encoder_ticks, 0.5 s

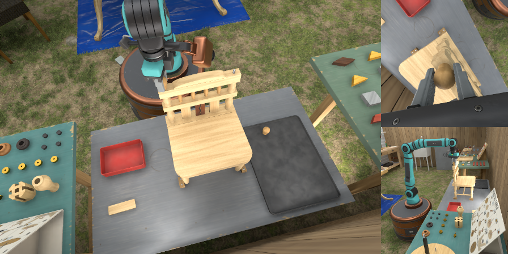R joints 71 3 87 0 90 -73, 265 -593 431, 0 -1 -100, -4 100 -1, 29. Base. Camera 460 -1000 970, -13 45 -88, 98 18 -6
2856,2080,3039,2048,3068,1216,29,0,0,2048

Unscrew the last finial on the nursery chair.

2857,2082,3034,2051,3073,412,0,0,0,2048
